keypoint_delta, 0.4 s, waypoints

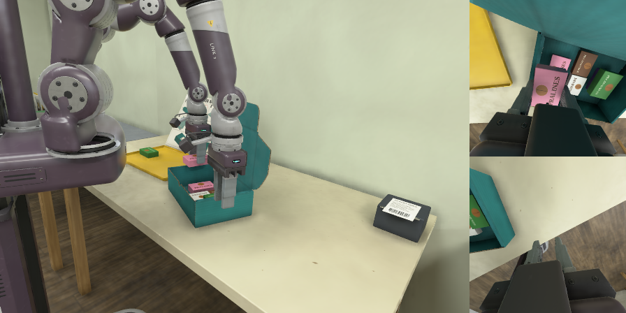R -9 300 591, 0 100 0, 46 0 -89, 30. L -115 324 945, -1 100 2, 54 2 -84, 54. Base. Camera 451, 2 32 95, 100 -5 0

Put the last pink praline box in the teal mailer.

R500500500500500500500500500 L551500420492498503511500491 B500500500
